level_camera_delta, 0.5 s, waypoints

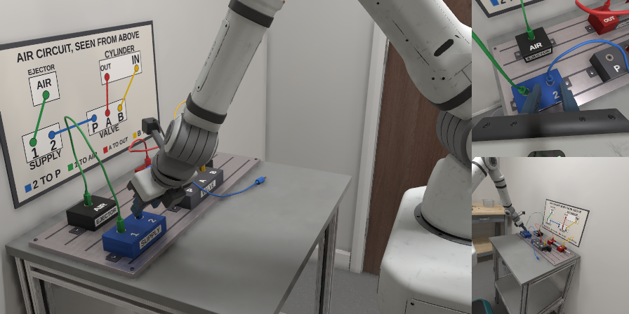R -174 411 784, -46 75 47, 70 -2 72, 32. Base. Camera 495, 0 37 93, 100 1 0

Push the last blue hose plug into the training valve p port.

R528460519504475469500 B500500500
